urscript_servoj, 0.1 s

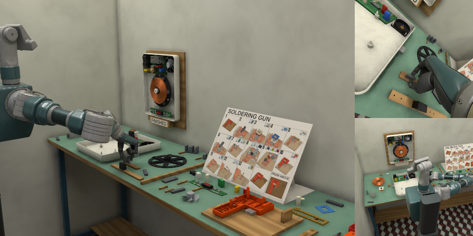R joints 72 71 -89 130 -140 65 -110, 467 -202 30, 1 0 -100, 100 1 1, 8, tips 15 31 124, 15 63 126, 6 44 74, -10 40 66, -21 39 60. Torso joints 617. Base. Camera -414 -1692 605, 60 77 -22, 79 -62 -1
servoj([1.2508, 1.2337, -1.5479, 2.2652, -2.4517, 1.1394, -1.9158])
rq_move(234)
set_thumb([0.015, 0.031, 0.124])
set_index([0.015, 0.063, 0.126])
set_middle([0.006, 0.044, 0.074])
set_ring([-0.010, 0.040, 0.066])
set_little([-0.021, 0.039, 0.060])
set_torso([0.617])
set_base([0.000, 0.000, 0.0000])

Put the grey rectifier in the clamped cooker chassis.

servoj([1.2511, 1.2320, -1.5476, 2.2642, -2.4513, 1.1396, -1.9159])
rq_move(236)
set_thumb([0.015, 0.032, 0.124])
set_index([0.015, 0.062, 0.125])
set_base([0.000, 0.000, 0.0003])
